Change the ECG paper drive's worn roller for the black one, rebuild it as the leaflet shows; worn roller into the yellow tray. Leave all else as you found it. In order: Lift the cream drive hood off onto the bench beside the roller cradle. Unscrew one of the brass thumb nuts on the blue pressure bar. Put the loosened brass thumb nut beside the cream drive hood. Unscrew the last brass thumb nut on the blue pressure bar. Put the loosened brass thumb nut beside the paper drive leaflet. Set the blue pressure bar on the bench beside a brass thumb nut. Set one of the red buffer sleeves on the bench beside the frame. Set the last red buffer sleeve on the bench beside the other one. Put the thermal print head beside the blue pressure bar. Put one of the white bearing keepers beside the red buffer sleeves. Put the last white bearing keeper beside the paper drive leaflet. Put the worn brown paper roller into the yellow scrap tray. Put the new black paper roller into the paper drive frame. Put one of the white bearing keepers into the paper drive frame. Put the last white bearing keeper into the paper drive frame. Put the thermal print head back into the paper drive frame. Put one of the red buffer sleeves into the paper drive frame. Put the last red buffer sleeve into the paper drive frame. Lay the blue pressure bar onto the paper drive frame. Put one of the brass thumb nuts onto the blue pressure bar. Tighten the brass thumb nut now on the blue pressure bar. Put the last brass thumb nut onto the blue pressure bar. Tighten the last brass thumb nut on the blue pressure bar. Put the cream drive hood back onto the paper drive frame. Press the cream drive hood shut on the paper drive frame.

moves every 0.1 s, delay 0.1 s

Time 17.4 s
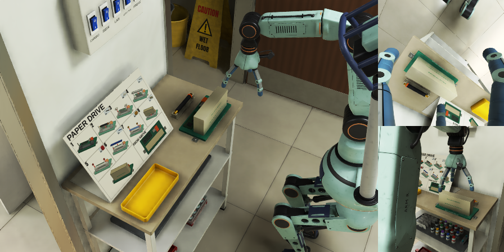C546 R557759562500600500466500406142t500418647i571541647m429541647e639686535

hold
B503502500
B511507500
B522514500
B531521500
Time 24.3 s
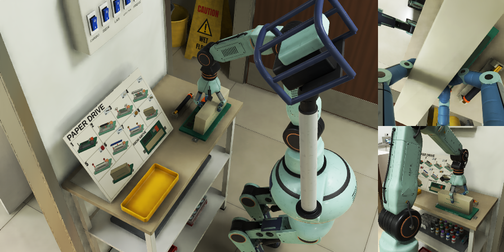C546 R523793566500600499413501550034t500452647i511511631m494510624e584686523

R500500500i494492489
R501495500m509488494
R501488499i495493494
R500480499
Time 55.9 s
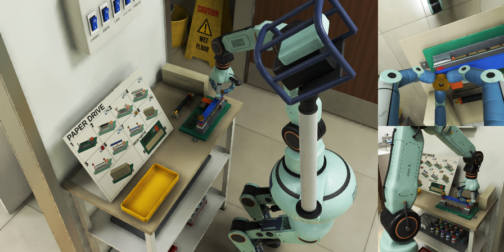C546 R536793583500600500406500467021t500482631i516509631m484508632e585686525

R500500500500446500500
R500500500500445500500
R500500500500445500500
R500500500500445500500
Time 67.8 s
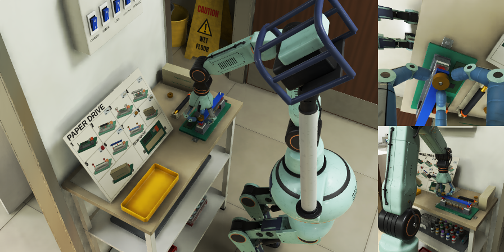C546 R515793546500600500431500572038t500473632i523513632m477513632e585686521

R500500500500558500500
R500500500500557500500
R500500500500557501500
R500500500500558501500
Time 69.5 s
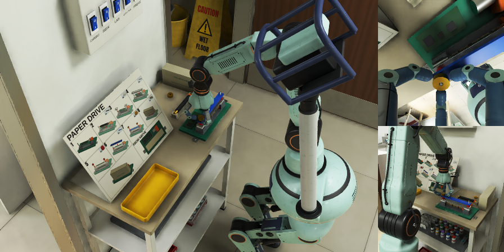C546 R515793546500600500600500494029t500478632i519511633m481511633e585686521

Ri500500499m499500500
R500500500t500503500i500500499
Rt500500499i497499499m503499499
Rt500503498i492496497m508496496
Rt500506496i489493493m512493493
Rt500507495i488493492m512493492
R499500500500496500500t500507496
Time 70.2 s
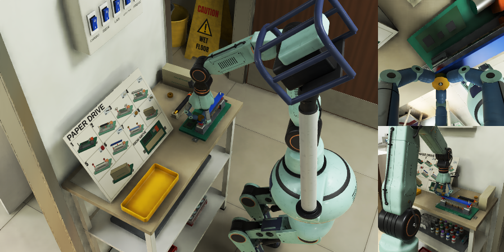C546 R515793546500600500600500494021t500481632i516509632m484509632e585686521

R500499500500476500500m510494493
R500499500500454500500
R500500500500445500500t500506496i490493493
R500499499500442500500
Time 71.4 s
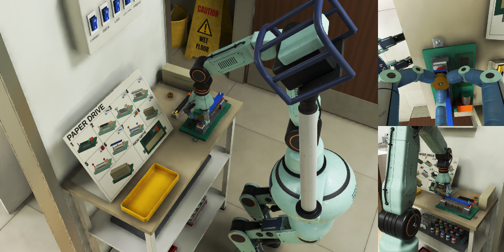C546 R515793546500600500452500588021t500482631i515509632m484509632e585686521

R501499499500442500500
R501499500500443500500
R501499500500442500500
R501499500500442500500
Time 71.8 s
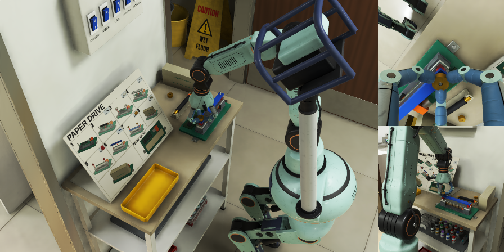C546 R515793546500600500402500519021t500482631i515509632m484509632e585686521

R501499500500443500500t500506497i490492493
R501499500500443500500
R501499500500443500500
R501499501501442500500
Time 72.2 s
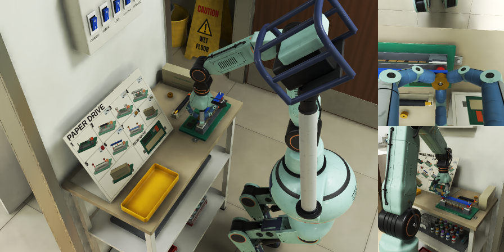C546 R515793545500600500422500437021t500481632i516509632m484509632e585686521

R501499501501442500500
R500499501500442500500
R500499501500443500500
R500499501500442500500
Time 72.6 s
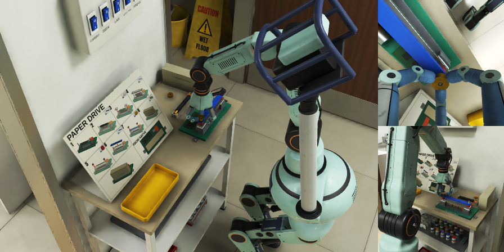C546 R515793545500600500499500400021t500481632i516509632m484509632e585686521

R500499500500442500500
R500499500500446500500
R500499500500466500500
Ri490492492m509493493
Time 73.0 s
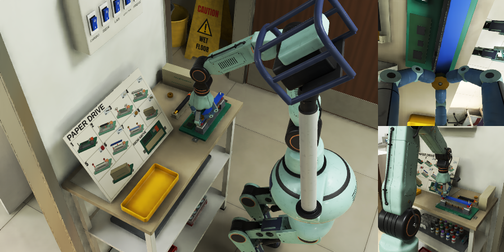C546 R515793545500600500575500434021t500481632i516509632m484509632e585686521

hold
hold
R499499500500502500500t500503498i495496496m505497497
R499499500500507500500t500501500i499500500m501500500
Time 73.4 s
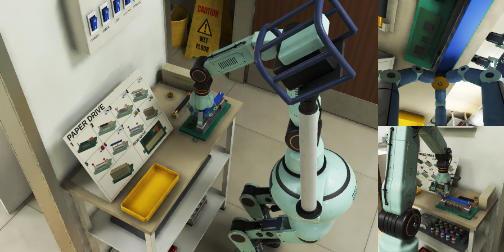C546 R515793545500600500582500442021t500481632i516508632m484508632e585686521

R500500500500525500500t500498500i502501500m498501500
R500500500500544500500t500496500i503502500m496502500
R500500500500554500500t500493500i506504499m493503499
R500500500500557500500t500494500i505504500m494503500
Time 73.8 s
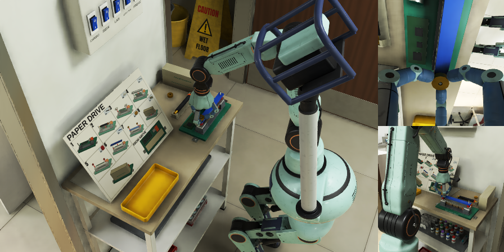C546 R515793545500600500555500417026t500479632i518509632m482510632e585686521

R500500500500558500500t500497500m497502500
R500500500500558500500
R500500500500557500500
R500500500500557500500
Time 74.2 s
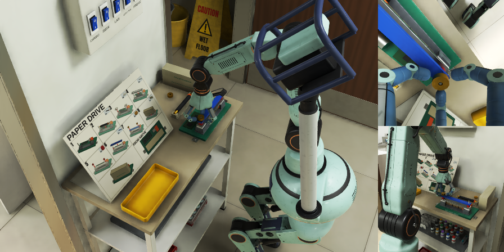C546 R515793545500600500471500404037t500473632i523513632m477513632e586686521

R500500500500558500500
R500500500500557500500
R500500500500556500500
R500500500500558500500
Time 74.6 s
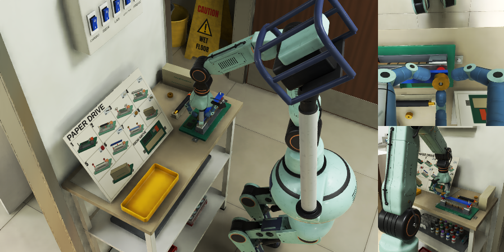C546 R515793545500600501408500461037t500473632i523513632m477513632e586686521

R500500500500558500500
R500500500500557500500
R500500501500558500500
R500500501500557501500
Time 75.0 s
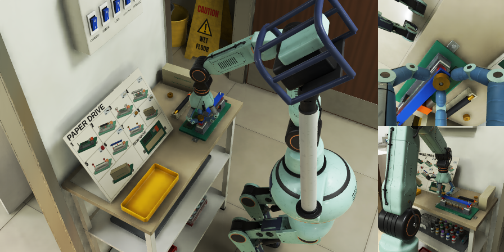C546 R515793545500600500411500546037t500473632i523513632m477513632e585686521

R500500500500557501500
R500500499500557500500
R500500500500558500500
R500500500500558500500
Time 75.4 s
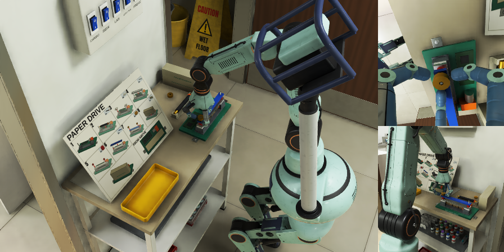C546 R515793545500600500479500598037t500473632i523513632m477513632e585686521

R500500500500557500500
R500500500500558500500
R500500500500558500500
R500500500500558500500
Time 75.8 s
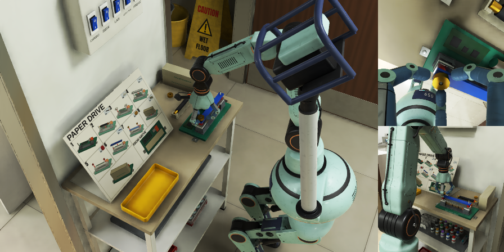C546 R515793546500600500562500578037t500473632i523513632m477513632e585686521

R500500500500558500500
R500500500501553500500
R500500500501532500500
R500500500500512500500
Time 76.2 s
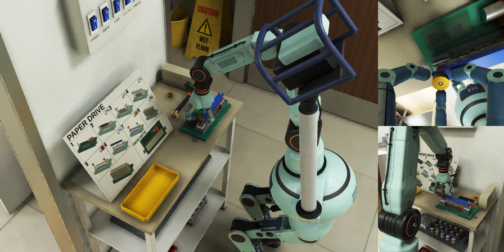C546 R515793546500600500600500505037t500473632i523513632m477513632e585686521

hold
hold
Rt500506500i492495500m508495500
hold
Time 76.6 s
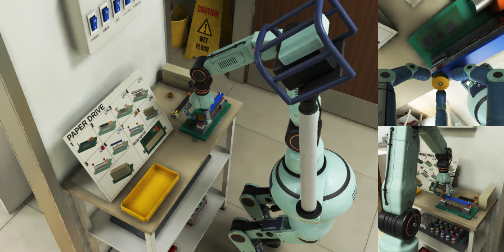C546 R515793546500600500600500494037t500473632i523513632m477513632e585686521

Ri496498500m504498500
Rt500503500i497498500
Ri500501500
Rt500503500
Rt500501499i496498498m505497498
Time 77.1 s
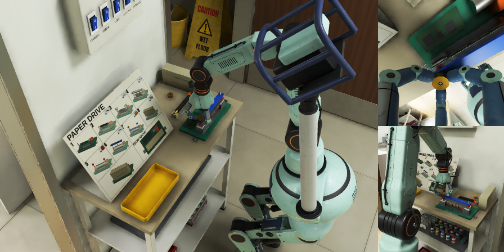C546 R515793546500600500600500494024t500481633i517510633m482510633e585686521

Rt500504497i491494494m509495495
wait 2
R500500500500487500500i493496496
R499499500500463500500
R499499500500448500500
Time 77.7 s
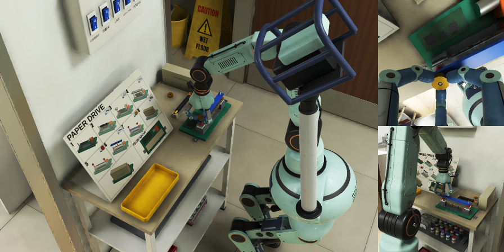C546 R515793546500600500600500510021t500481632i515509632m484509632e585686521

R499500500500443500500i493495495
R500500499500443500500t500505497i491494494m509495494
R500499499500441500500t500506496i490493493m510495493
R500499499500442500500m510494493
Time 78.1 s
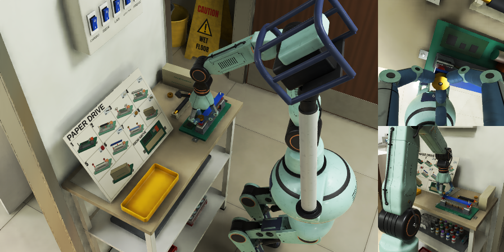C546 R515793546500600500557500582021t500481631i515509632m484509632e585686521

R500499499500443500500
R500499499500443500500
R500499499500441499500i490492493
R501499499500443499500
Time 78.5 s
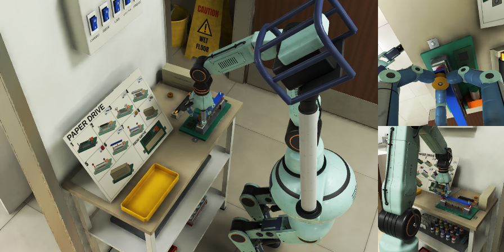C546 R515793546499600500473499596021t500481631i515509632m484509632e585686521

R501499499500442500500
R501499499500443500500
R501499499500443499500
R501499500500442499500
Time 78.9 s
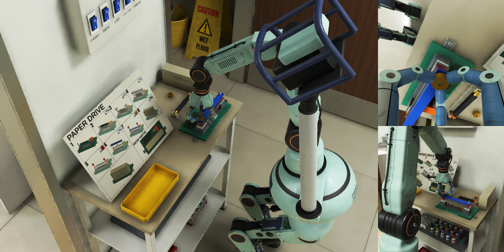C546 R515793546500600501409499541020t500481631i515509632m484509632e585686521

R501499500500441500500
R501499500500443500500
R501499500500442500500
R501499500500442500500
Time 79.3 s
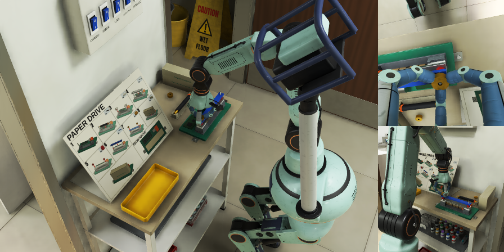C546 R515793545500600500410500455020t500481631i515509632m484509632e585686521

R501499501500442500500
R501499501500442499500
R501499501500443499500
R500499501500443500500
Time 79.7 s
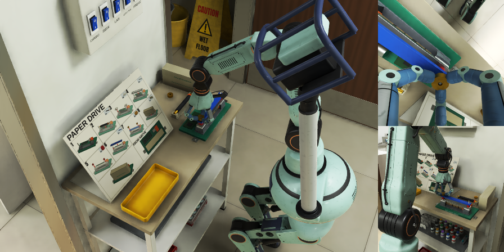C546 R515793545500600500478500403020t500481631i515509632m484509632e585686521

R500499501500442501500
R500499501500442500500i491492493m511495494
R500499501500443500500
R499499501500455500500
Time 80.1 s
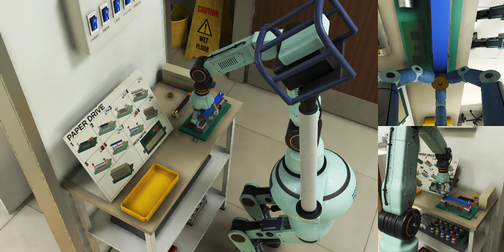C546 R515793545500600500561500421020t500481631i515509632m484509632e585686521

R499499501500479500500
hold
hold
R499499500500502500500t500505498i493494495m508496495
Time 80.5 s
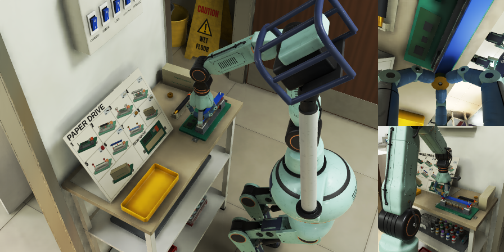C546 R515793545500600500582500442020t500481631i515508632m485509632e585686521

R499499500500507500500t500502499i497498498m503498498
R499499501500525500500t500499500i501501500m499500500
R500499501500542500500t500497500i502502500m497501500
R500500500500551500500t500495500i503502500m496502500
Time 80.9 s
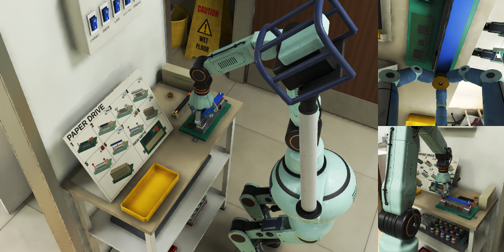C546 R515793545500600500564500423024t500480632i517509632m483511632e585686521

R500500500500555500500t500493501i507504500m494503500
R500500500500555500500t500496500i505503500
R500500500500555500500t500498500m497501500
R500500500500554500500
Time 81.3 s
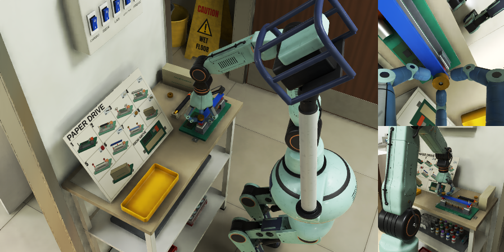C546 R515792546500600500487500401036t500473632i522513632m478513632e586686521

R500500500500555500500
R500500500500555500500
R500500500500555500500
R500500500500554500500
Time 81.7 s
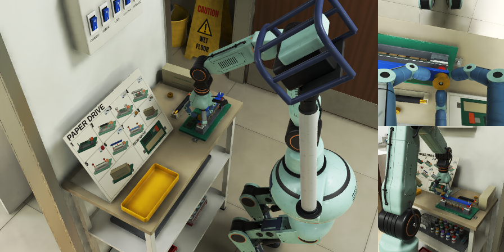C546 R515792546500600500418500443037t500473632i523513632m477513632e586686521

R500500500500554500500
R500500500500555500500
R500500500500555500500
R500500500500555500500
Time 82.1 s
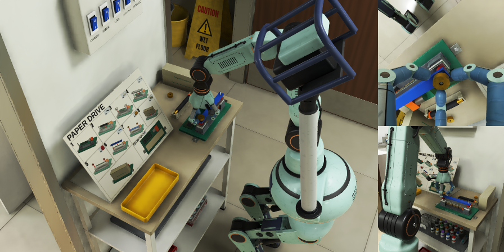C546 R515792546500600500403500523037t500473632i523513632m477513632e586686521

R500500500500555500500
R500500500500554500500
R500500500500550500500
R500500500500531500500
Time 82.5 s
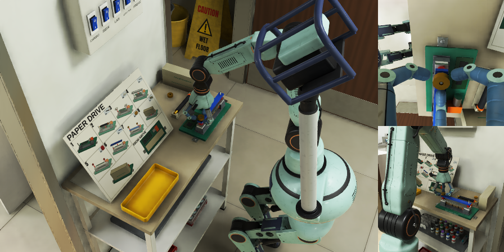C546 R515792546500600500451500587037t500473632i523513632m477513632e585686521

R500500500500512500500
hold
hold
Rt500505500i496498500m505497500
Rm509495500
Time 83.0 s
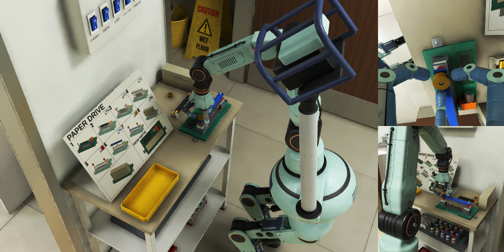C546 R515792546500600500468500595037t500473632i522513632m477513632e585686521

Rt500505500i496498500m504498500
Rt500503501i496498500m504498500
Rt500502501i496498500m501500500
Rt500503500i499499500m501500500
Rt500502500
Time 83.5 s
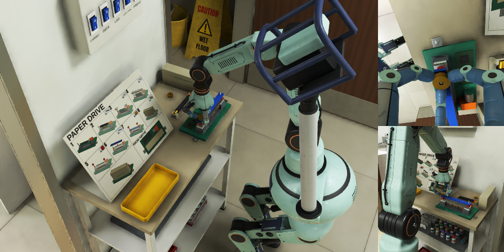C546 R515792546500600500468500595024t500480633i517510633m483510633e585686521

Rt500502498i495497497m505497497
Rt500505496i490494494m510494494
Rt500506496i489494493m511494493
R500500500500496500500t500504497i492496495m508496495
R500500500500477500500
R500500500500456500500
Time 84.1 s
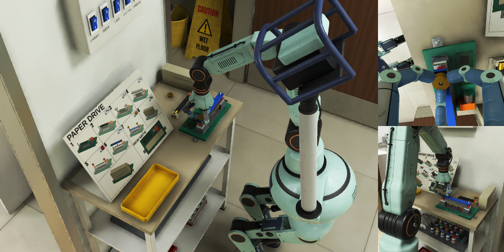C546 R515793546500600500461500592021t500481632i516509632m484508632e585686521

R500500500500447500500m509496495
R500500500500446500500t500506497i491495494m510495494
R500500500499446500500i490494494m511495493
R500500500499445500500t500507496i490494493
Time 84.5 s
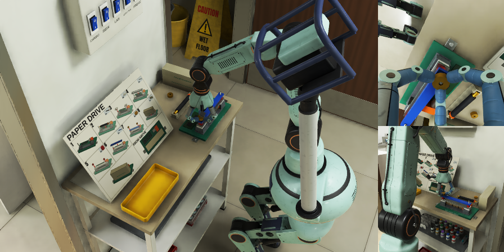C546 R515793546500600500407500537021t500481632i516509632m484508632e585686521

R500500500500445500500
R500500500500445500500
R500500500500445500500
R500500500500445500500
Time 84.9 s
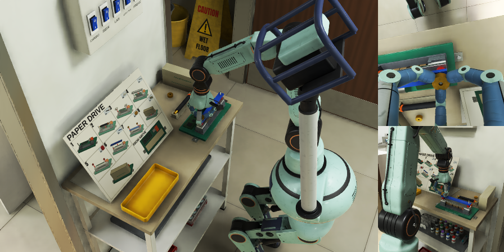C546 R515793546500600500410500456021t500481631i516509631m485508632e585686521

R500500500500445500500
R500500500500446500500
R500500500500445500500
R500500500500446500500
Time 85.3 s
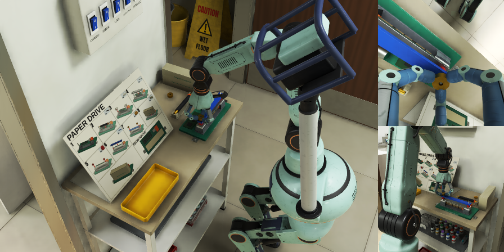C546 R515793546500600500472500404021t500481631i516508631m485509632e585686521

R500500500500444500500
R500500500500445500500
R500500500500445500500
R500499500500449500500t500506497i489496494m511494493
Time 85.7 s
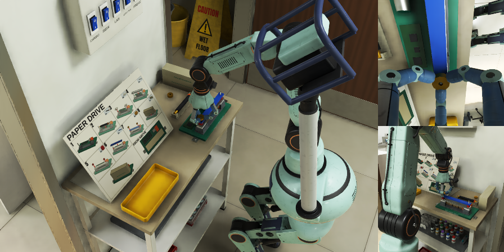C546 R515793546500600500553500415021t500481631i516508631m485509632e585686521

R500491500500468500500
R500483500500491500500
R498479499500508500500t500505497i491497495m510495494
R494480497500521500500t500504498i493498496m508496495
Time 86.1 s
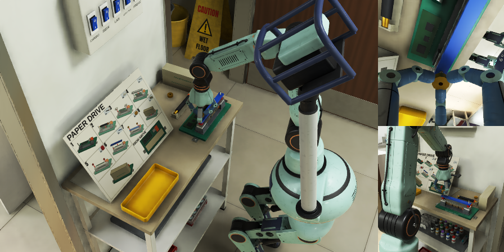C546 R515788545500600500580500440021t500481631i516509631m485508632e587685520

R489486494500535500500i492497496m509496495
R486493492500546500500t500505497i491496495m510495494
R485498492500551500500t500506497i490495494m511495493
R484501492500551500500i489495494
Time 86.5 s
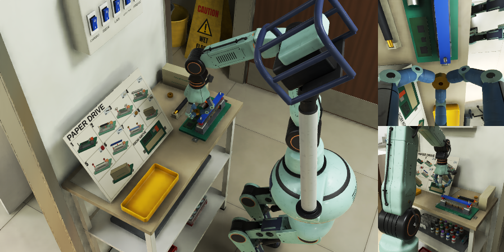C546 R510782543500600500535500406021t500481632i516509631m485508632e587685520

R484504491500553500500m512494493
R485506491500552500500
R485508492500552501500
R484509492500553501500
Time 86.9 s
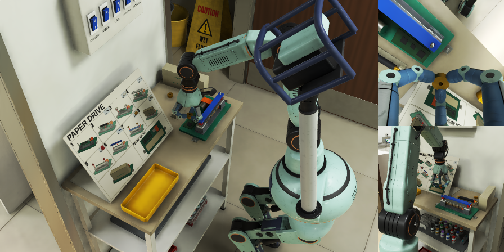C546 R503784539500600501457501410021t500481632i516509632m485508632e581687521

R485511492499552500500
R485513492499552500500
R485516491500553500500
R484520491500553501500
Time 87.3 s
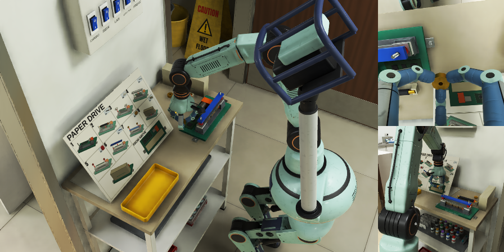C546 R496790536501600500405501468021t500481632i516509632m485508632e574689522

R484527492500552501500
R486533492500549500500
R491536495500534500500
R496536497500518501500
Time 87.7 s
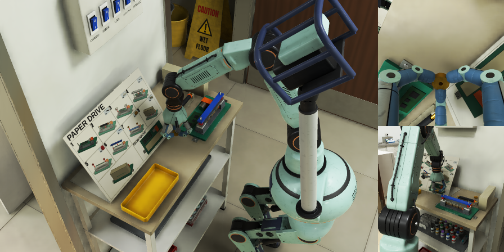C546 R489803532501600500409501541021t500481632i516509632m485508632e564694523

R499527499500507501500
R500516500
R500507500
Rt500504498i493498496m508496495
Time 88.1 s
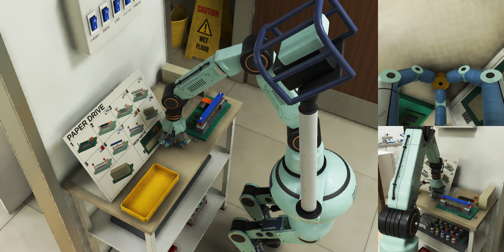C546 R489813532500600500413500550021t500481632i516509632m485508632e558698523

R500500500500500500500i492498496m509496494
Rt500505497i491497495m510495493
R500501500t500504498i492497496m508496495
R500500500t500501499i497499499m503499499
Rt500499500i501500500m499500500
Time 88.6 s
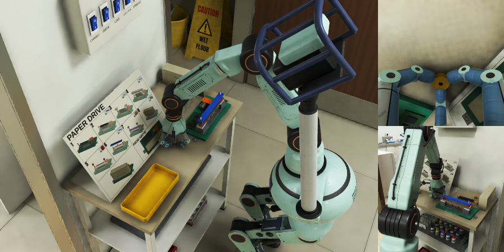C546 R489813532500600500413500550022t500481632i516509632m484509632e557698523

Rt500497500i503501500m498501500
R500498500t500495500i504503500m496502500
R500490500t500489501i509506500m490506500
R501480501t500493500i507505500m492506500
R507469506t500496500m495504500
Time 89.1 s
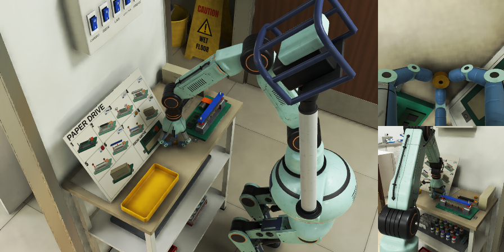C546 R489811532500600500413500550033t500474632i521512632m479511632e558697523

R513460513
R523459523i500500501
R531464531
R537471535
